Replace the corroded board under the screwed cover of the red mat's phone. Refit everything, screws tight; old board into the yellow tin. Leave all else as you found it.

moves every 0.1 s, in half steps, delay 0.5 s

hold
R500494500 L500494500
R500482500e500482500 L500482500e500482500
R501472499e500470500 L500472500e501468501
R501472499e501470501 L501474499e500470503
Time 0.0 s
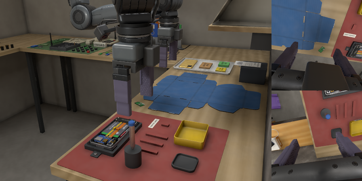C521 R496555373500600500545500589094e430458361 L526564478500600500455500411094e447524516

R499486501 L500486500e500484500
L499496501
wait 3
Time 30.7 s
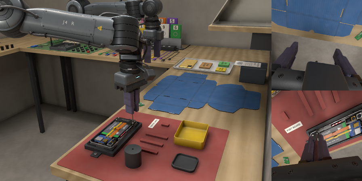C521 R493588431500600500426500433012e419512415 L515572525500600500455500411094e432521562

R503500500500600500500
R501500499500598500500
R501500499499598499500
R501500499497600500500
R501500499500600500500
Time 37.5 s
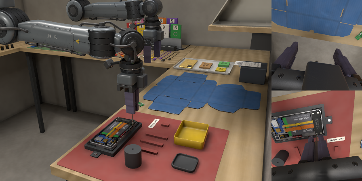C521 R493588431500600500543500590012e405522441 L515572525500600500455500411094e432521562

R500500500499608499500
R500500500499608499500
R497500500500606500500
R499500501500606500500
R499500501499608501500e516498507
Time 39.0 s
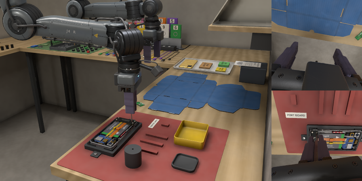C521 R492588431500600500472500404012e413520451 L515572525500600500455500411094e432521562

hold
R501502499
R503502500
R503504500
R503506500
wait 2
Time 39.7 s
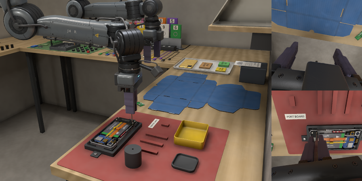C521 R492588431500600500471500404012e413520451 L515572525500600500455500411094e432521562

hold
hold
R499502499
hold
hold
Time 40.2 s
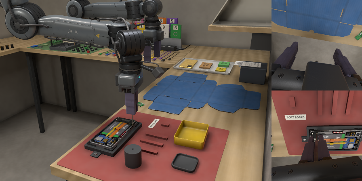C521 R493589431500600500471500404012e414519451 L515572525500600500455500411094e432521562

hold
R501502501
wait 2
R500502500500474500500
R500502500500446500500
R500504500500420500500
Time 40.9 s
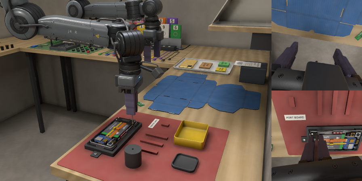C521 R493589431500600500471500404012e414520452 L515572525500600500455500411094e432521562

R500504500500400500500
R500502500500392500500
R500504500500390500500
R500504500500388500500
R500504500500390500500
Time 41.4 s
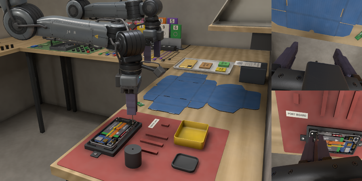C521 R493589431500600500491500400012e413520450 L515572525500600500455500411094e432521562

R500504500500390500500
R501504499500390500500
R501504499500390500500
R500504500500390500500
R501504501500390500500
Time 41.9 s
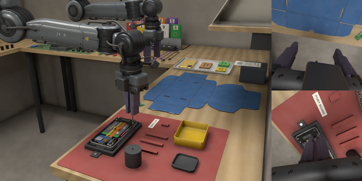C521 R493589431500600500579500439012e406521446 L515572525500600500455500411094e432521562

R501504501500390500500
R501504501500390500500e508498477
R501504501500390500500
R501504501499390499500
R501504501499390499500
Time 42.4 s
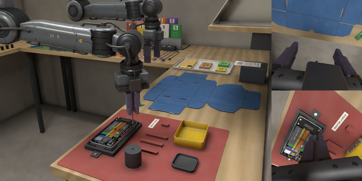C521 R493589431500600500596500528012e404522443 L515572525500600500455500411094e432521562

R501504501500390500500
R501504501500390500500
R500504503500390500500
R499504501501390499500
R499504501501390499500e525482446
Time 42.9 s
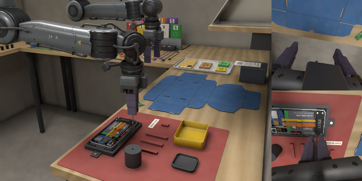C521 R494589431500600500513500599012e407521438 L515572525500600500455500411094e432521562

R500502503499390499500
R500502503499390499500
R500502500500390500500
R500502500500390500500
R500502500500390500500e517476455
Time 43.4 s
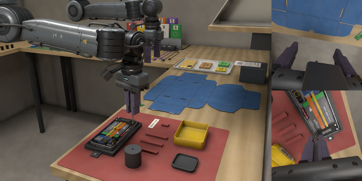C521 R493589431500600500427500569012e413519431 L515572525500600500455500411094e432521562

R500502500500390500500
R500502500500394500500
R500502500500410500500
R500502500501434499500
R500502500501464499500
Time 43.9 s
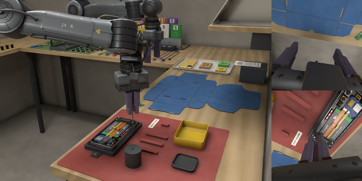C521 R493589431500600500408500462012e420512415 L515572525500600500455500411094e432520562

hold
hold
R501498501500506500500
R501494501500516500500
R501494501500534500500e492512514
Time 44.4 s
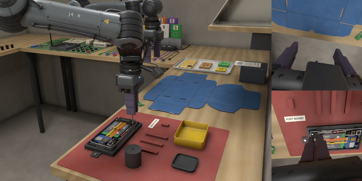C521 R493589431500600500471500404012e424506406 L515572525500600500455500411094e432520562

R500496500500554500500
R499500501500580500500
R503500500500600500500
R501500501500606500500
R500500500499606501500e482526544
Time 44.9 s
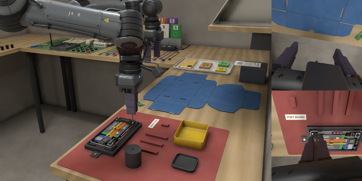C521 R493589431500600500471500404012e424506406 L515572525500600500455500411094e432520562

R500500500499606501500
R500500500499608499500
R501500499499608499500
R500502500500608500500
R501500501500608500500
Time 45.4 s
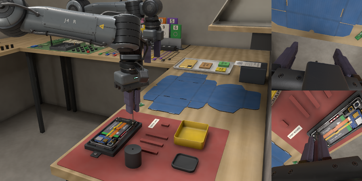C521 R493588431500600501411500454012e420511413 L515572525500600500455500411094e432521562

R500500500499606499500
R500500497499606499500
R500500497500606500500
R501500499500606500500
R500498500499606499500
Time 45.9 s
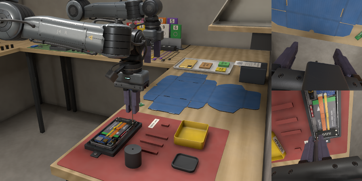C521 R493588431500600500415500553012e415518427 L515572525500600500455500411094e432521562

R499500499499606499500
R499500499500608500500
R500500500500608500500
R500500500500606500500
R499500499499606499500
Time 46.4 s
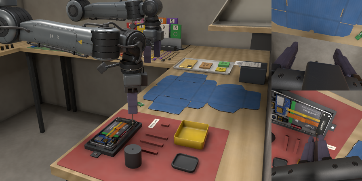C521 R493588431500600500492500600012e408521437 L515572525500600500455500411094e432521562

R499498499499606499500
R497500500500606500500
R499500501500608500500
R499500501499608501500
R499500499499606501500
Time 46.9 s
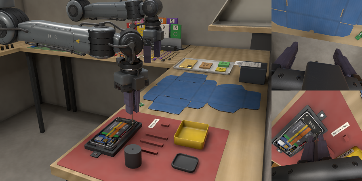C521 R493588431500600501587500548012e404522442 L515572525500600500455500411094e432521562

R500500500500606500500
R500500503500606500500
R499500501500608500500
R500500500497604500500e514496508
R500500500499586501500
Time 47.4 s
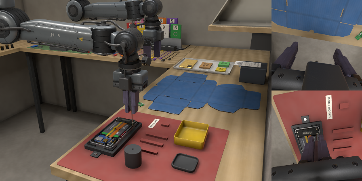C521 R493588431500600500586500449012e404522445 L515572525500600500455500411094e432521562

R499500499500564500500
R500500500500534500500
hold
hold
R500498500500500500500
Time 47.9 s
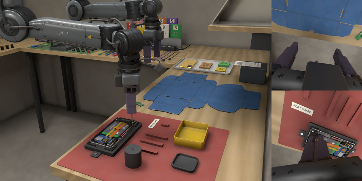C521 R492588431500600500501500400012e408521448 L515572525500600500455500411094e432521562

hold
hold
hold
R503502500
R504506501
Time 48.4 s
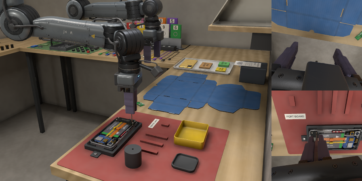C521 R492588431500600500471500404012e411520449 L515572525500600500455500411094e432520562

R503506500
R501506499
hold
hold
R499504499
hold
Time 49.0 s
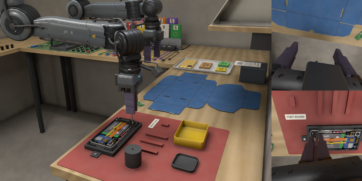C521 R493589431500600500471500404012e411520450 L515572525500600500455500411094e432520562

R497502497
hold
R499504499
R500506500
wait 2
R499504501
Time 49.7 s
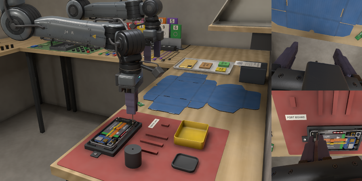C521 R493589431500600500471500404012e411520450 L515572525500600500455500411094e432520562

hold
R499502501
hold
hold
hold
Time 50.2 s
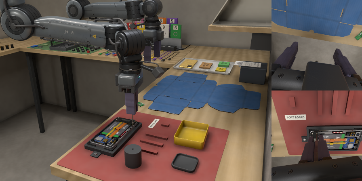C521 R493589431500600500471500404012e412520450 L515572525500600500455500411094e432520562

hold
R499502499
R500502500
hold
R500504500
R500506500
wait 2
R499504501
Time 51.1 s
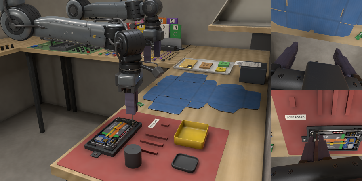C521 R493589431500600500471500404012e411520450 L515572525500600500455500411094e432520562

R499502501
hold
R500502503
R499502501
R497502500
R499502499
hold
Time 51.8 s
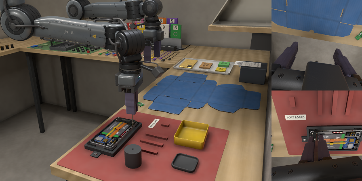C521 R493589431500600500471500404012e411520450 L515572525500600500455500411094e432520562

R500502500
R501502501
R501504501
R500506500
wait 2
R499504501
